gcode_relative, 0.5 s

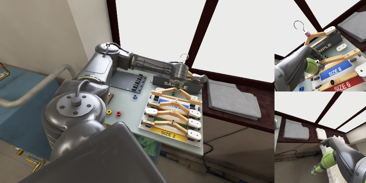R 579 -114 399, 0 0 -100, 100 0 0, 96, tips 15 -12 123, 21 106 124, 4 106 125, -13 107 122, -28 104 102. L 537 317 134, 5 -5 -100, -81 -58 -1, 10, tips 14 -33 124, 24 -57 126, 6 -58 125, -10 -43 56, -22 -41 51. Base. Head 54 48. Camera 71 65 640, 39 54 -74, 81 -59 0

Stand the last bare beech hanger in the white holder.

T2 G91 G1 X1.0 Y-2.2 Z-2.4 A0.0 B0.0 C0.0 S0.0
T2 M100 (thumb) 0.9 1.2 1.1
